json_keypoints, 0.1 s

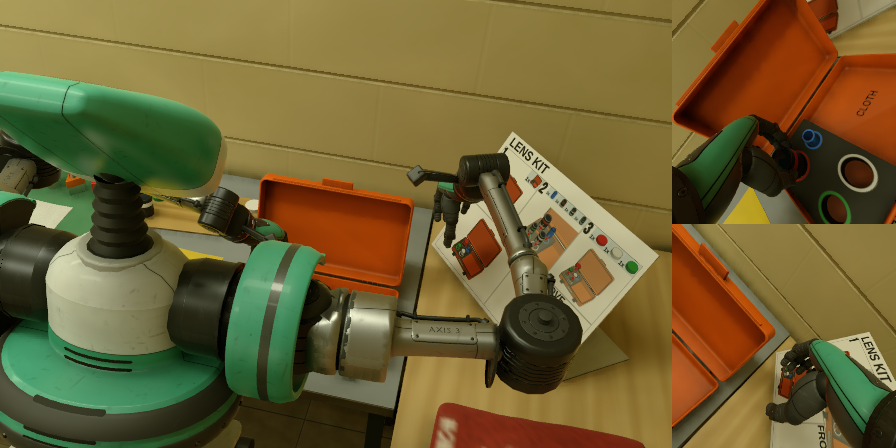R 515 -386 187, 0 0 -100, 97 26 0, 60, tips 15 9 125, 21 84 125, 4 84 125, -12 85 122, -27 87 109. L 433 -71 76, 1 1 -100, -90 43 -1, 32, tips 15 -24 124, 24 -67 125, 6 -73 125, -10 -43 56, -22 -42 51. Base. Camera -520 -369 950, 78 14 -60, 22 -98 5
{"right": {"points": [515.4, -386.4, 306.7, 476.5, -396.6, 186.8, 553.8, -375.8, 186.6], "thumb": [15.1, 9.3, 124.6], "index": [20.8, 84.2, 125.4], "middle": [4.0, 84.5, 125.2], "ring": [-12.3, 84.8, 121.6], "little": [-27.4, 86.7, 109.3]}, "left": {"points": [431.7, -72.0, 195.8, 410.0, -59.4, 75.7, 456.6, -81.7, 76.0], "thumb": [15.2, -23.5, 124.0], "index": [24.0, -67.3, 124.6], "middle": [6.4, -73.1, 125.0], "ring": [-10.5, -43.2, 55.8], "little": [-21.8, -41.5, 50.9]}, "base": [0.0, 0.0, 0.000]}

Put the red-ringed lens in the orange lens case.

{"right": {"points": [515.3, -386.7, 306.7, 476.3, -396.9, 186.7, 553.8, -376.0, 186.6], "thumb": [15.2, 9.3, 124.7], "index": [20.8, 84.4, 125.4], "middle": [4.0, 84.7, 125.2], "ring": [-12.3, 84.6, 121.6], "little": [-27.9, 86.9, 108.7]}, "left": {"points": [431.0, -72.1, 190.4, 415.8, -62.6, 70.3, 449.4, -78.6, 70.6], "thumb": [17.1, -52.1, 114.9], "index": [22.2, -56.3, 121.5], "middle": [5.9, -56.6, 119.0], "ring": [-10.7, -43.5, 55.5], "little": [-21.1, -40.7, 51.6]}, "base": [-0.1, 0.0, 0.000]}
